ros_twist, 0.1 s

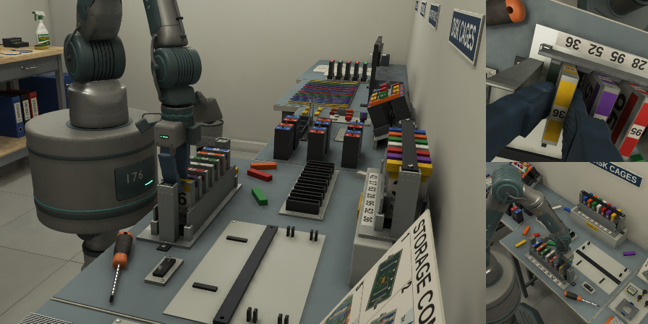R 417 -131 956, 0 0 -100, -27 96 0, 14. Base. Camera 1017 -831 1343, -50 79 -34, 84 54 2

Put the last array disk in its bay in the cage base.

twist: {linear: {x: -0.008, y: 0.003, z: -0.044}, angular: {x: 0.00, y: 0.00, z: 0.00}}
gripper: {position: 0.000}
cmd_vel: {linear: {x: 0.000, y: 0.000}, angular: {z: 0.00}}
